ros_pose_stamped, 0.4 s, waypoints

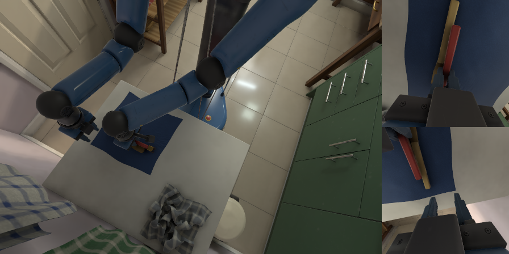R 598 -231 853, 9 0 -100, 100 0 9, 40. L 544 -85 809, 0 0 -100, -100 -4 0, 13. Base. Camera 605 140 1521, -30 -6 -95, -45 89 8
right_pose: {position: {x: 0.5982, y: -0.2313, z: 0.8527}, orientation: {x: 0.707, y: 0.706, z: 0.030, w: 0.031}}
right_gripper: {position: 0.0399}
left_pose: {position: {x: 0.5440, y: -0.0845, z: 0.8093}, orientation: {x: 0.723, y: -0.691, z: 0.001, w: 0.001}}
left_gripper: {position: 0.0129}
base: {forward: 0.0000, left: 0.0000, turn_left: 0.000}

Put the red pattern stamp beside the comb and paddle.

right_pose: {position: {x: 0.5981, y: -0.2313, z: 0.8528}, orientation: {x: 0.707, y: 0.706, z: 0.030, w: 0.031}}
left_pose: {position: {x: 0.5443, y: -0.0853, z: 0.8074}, orientation: {x: 0.723, y: -0.691, z: 0.001, w: 0.001}}
left_gripper: {position: 0.0239}
base: {forward: 0.0000, left: 0.0001, turn_left: 0.000}
